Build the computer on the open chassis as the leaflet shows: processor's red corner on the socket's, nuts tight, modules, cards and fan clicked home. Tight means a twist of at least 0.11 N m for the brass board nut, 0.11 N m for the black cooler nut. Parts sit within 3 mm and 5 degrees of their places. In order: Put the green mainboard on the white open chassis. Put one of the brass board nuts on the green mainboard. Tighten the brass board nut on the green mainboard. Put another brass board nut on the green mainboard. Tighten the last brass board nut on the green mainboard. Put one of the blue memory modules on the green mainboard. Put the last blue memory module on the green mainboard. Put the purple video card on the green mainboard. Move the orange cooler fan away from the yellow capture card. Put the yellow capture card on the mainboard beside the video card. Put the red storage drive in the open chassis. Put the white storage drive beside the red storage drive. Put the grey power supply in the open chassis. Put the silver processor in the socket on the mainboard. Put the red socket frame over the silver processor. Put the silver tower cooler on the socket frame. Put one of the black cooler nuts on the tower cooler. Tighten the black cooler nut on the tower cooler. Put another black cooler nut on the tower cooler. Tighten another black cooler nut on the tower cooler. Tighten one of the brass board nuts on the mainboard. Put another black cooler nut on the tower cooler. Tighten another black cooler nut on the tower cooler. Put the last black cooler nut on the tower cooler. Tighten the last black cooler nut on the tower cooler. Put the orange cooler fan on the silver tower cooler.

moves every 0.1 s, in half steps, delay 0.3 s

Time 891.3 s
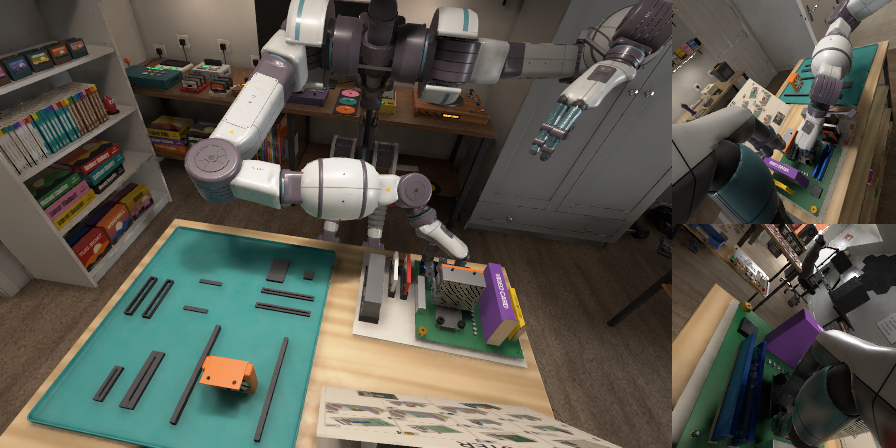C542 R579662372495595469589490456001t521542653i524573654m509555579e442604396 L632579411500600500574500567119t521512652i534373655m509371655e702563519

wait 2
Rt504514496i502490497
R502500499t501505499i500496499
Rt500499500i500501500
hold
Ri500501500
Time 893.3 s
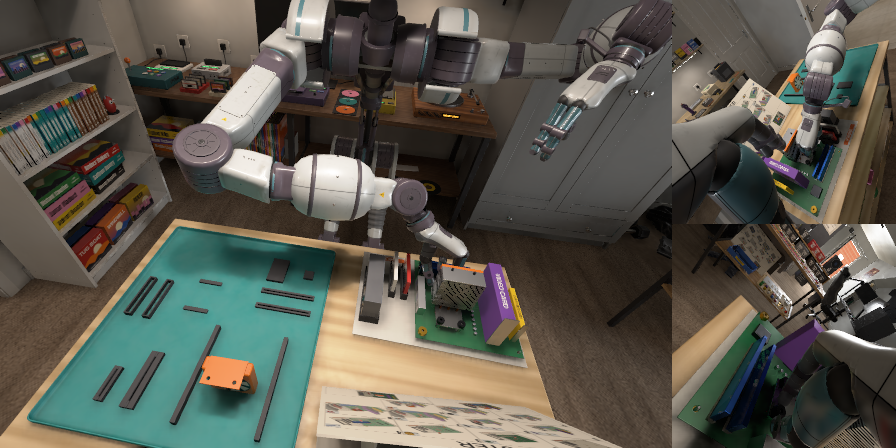C542 R579661372503595469598492483005t521540653i524575654m509555579e439594394 L632579411500600500574500567119t521512652i534373655m509371655e702563519

R497502500500462497500
R497504500499462498500t499501499i500499500
R497504497496466498500
R500502497499478498500
Ri500498500e507490496
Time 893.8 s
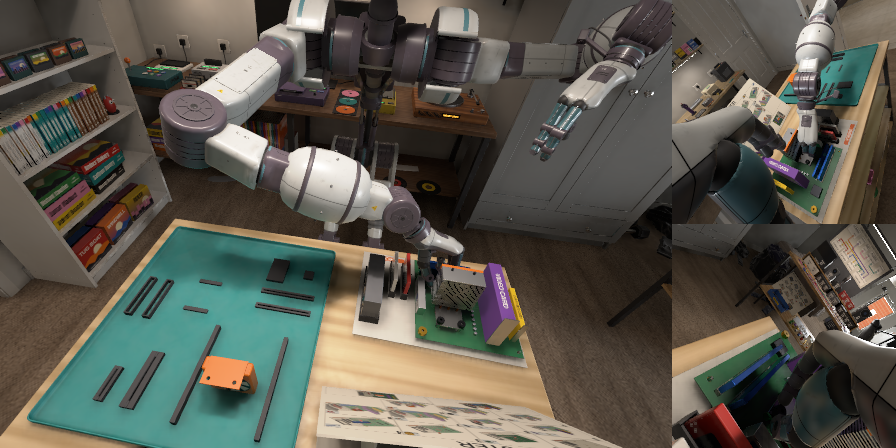C542 R579661372515595472598490519005t522540653i524575654m509555579e439574389 L632579410500600500574500567119t521512652i534373655m509371655e702563519

Rt500499500
R500500500500500500500
hold
Rt500499501i499502501m500499511
Rt500503501m500499514
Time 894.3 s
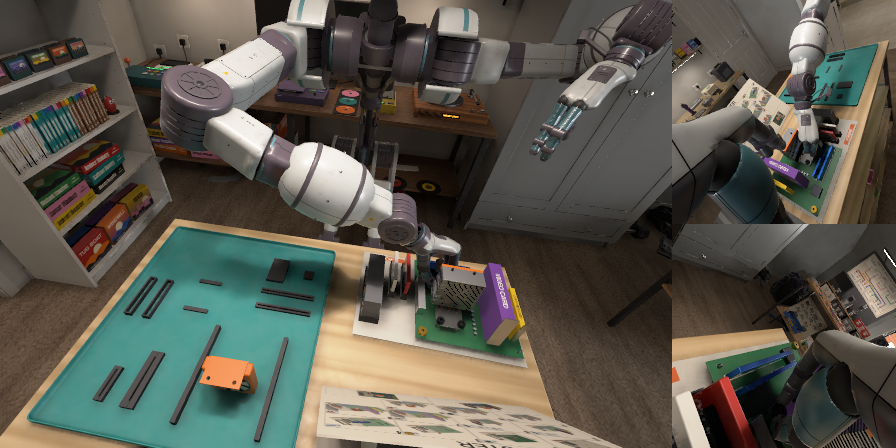C542 R579661372520594473593490535005t521540653i524574654m509555579e442565387 L632579410500600500574500567119t521512652i534373655m509371655e702563519

hold
Rt501506500i500501500
Rt501503499i501496499
R500500500t501510497i502489497m500500498
Rt502516494i503483494m500499496
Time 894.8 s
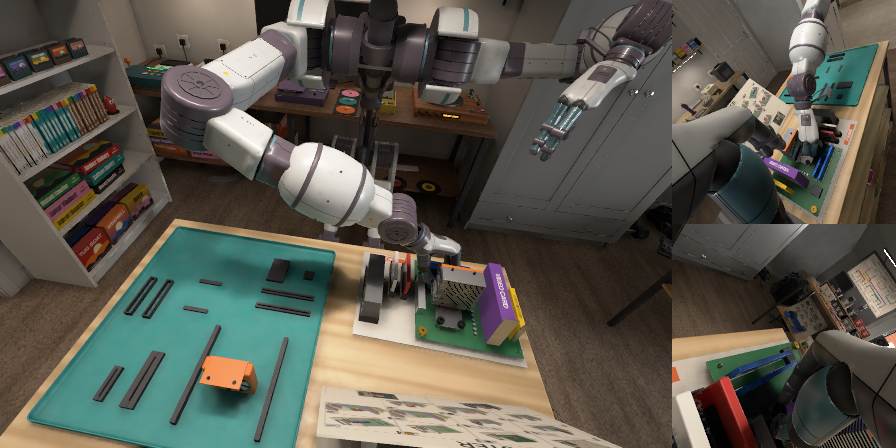C542 R579662372520594473593490535004t521541654i523577655m509554592e442565387 L632579410500600500574500567119t521512652i534373655m509371655e702563519

Rt502518494i503482494
Rt502518494m500500496
Rm500500496
R501502502m500500496
R501502502500506500500m500500496
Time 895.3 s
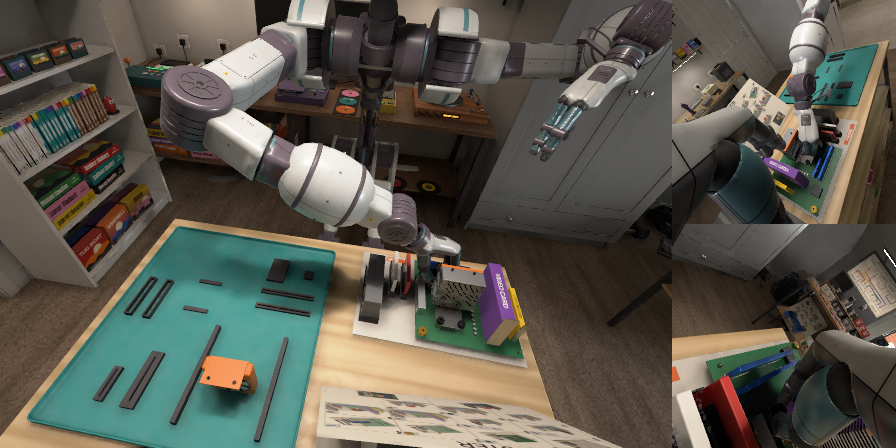C542 R579662372520594473593490535000t521543653i524573654m509554589e442565387 L632579410500600500574500567119t521512652i534373655m509371655e702563519

R501502502500514500500e506484498
R503502503500516500500m500500496
R501502502500516500500e493522504
R501502502500518500500t504519494m500500497
R501502502500518500500t505519494i502485495m500501498
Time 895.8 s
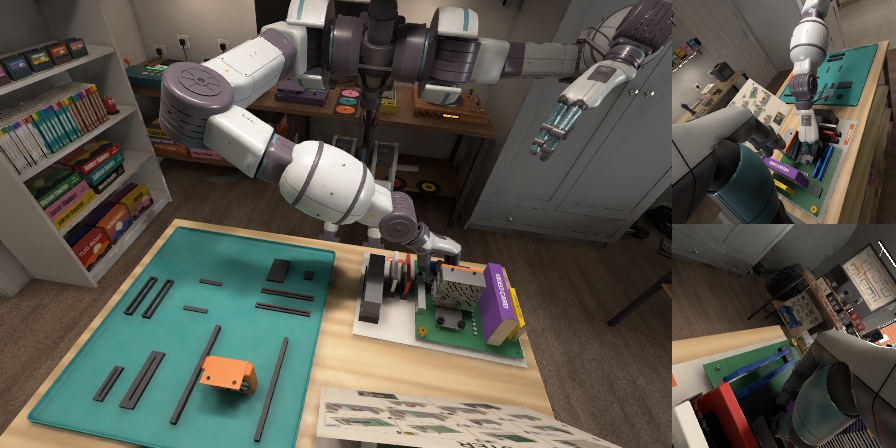C542 R579662372519594472595490529000t520543653i525573654m509554584e443564387 L632579411500600500574500567119t521512652i534373655m509371655e702563519

R501502502498518501500
R502502499498518501500
R502502499500514500500t507519494m500501499
hold
hold
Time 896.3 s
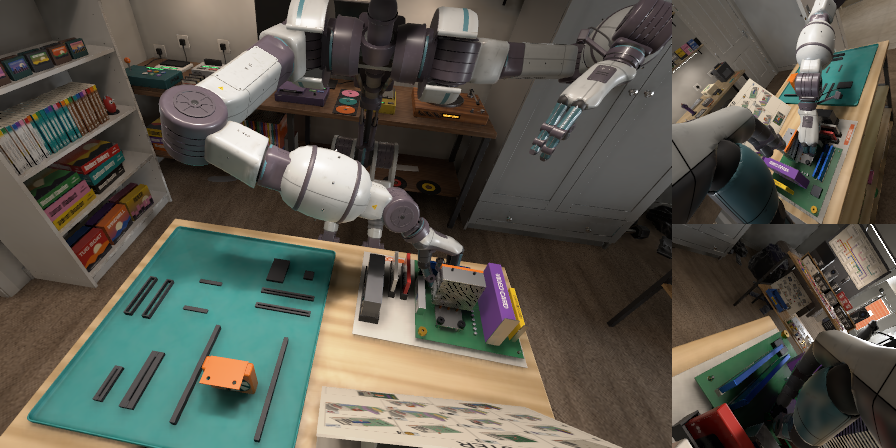C542 R579662372514594469599490513001t519542653i525572654m509555580e439574389 L632579410500600500574500567119t521512652i534373655m509371655e702564519

R501502502498508501500e500514503
R501502502498514501500e498532507
R501502502500518500500
R501502502500518500500
hold
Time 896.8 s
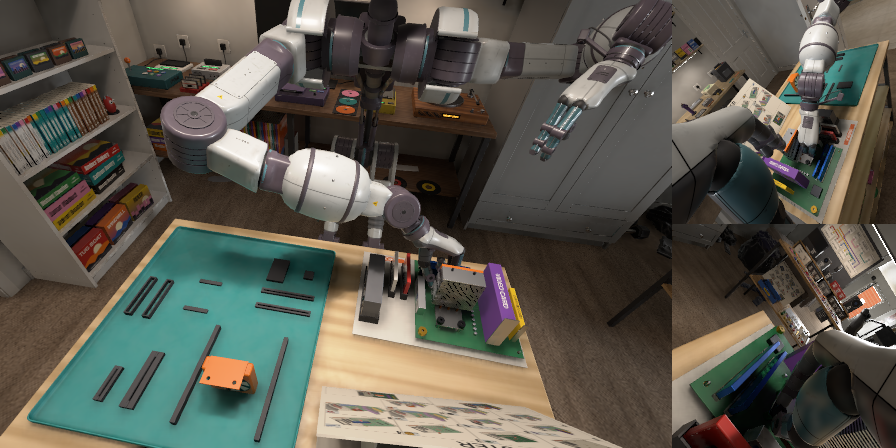C542 R579661372511594468599490505001t521542653i525572654m509556579e438580391 L632579410500600500574500567119t521512652i534373655m509371655e702563519

hold
hold
R501502502500508500500
R503502500500516500500
R503502500500518500500
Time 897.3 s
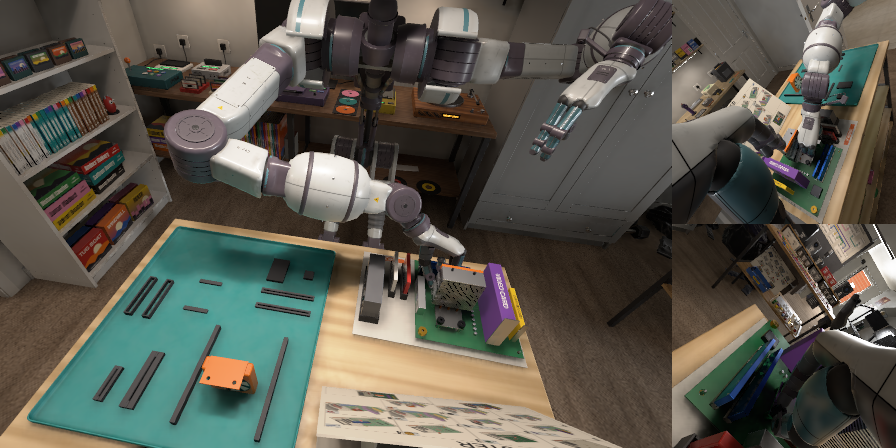C542 R579661372509594467599490496001t521542653i525572654m509556579e437587393 L632579410500600500574500567119t521512652i534373655m509371655e702564519

R503502500500516500500
R501502502498510501500
R501502502498504501500
hold
hold
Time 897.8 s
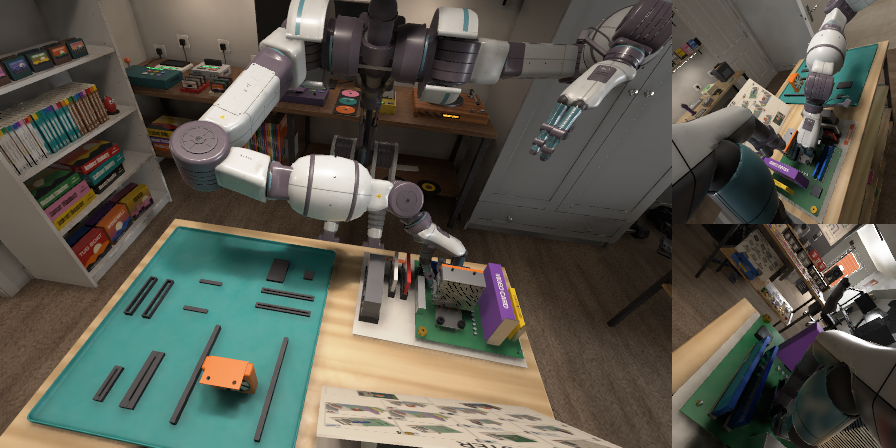C542 R579661372505594467598489484001t521542653i525572654m509556579e438594394 L632579411500600500574500567119t521512652i534373655m509371655e702564519

R503502500500508500500
R503502500500516500500
R503502500500518500500
R503502500500516500500e513516503
R503502500500510500500
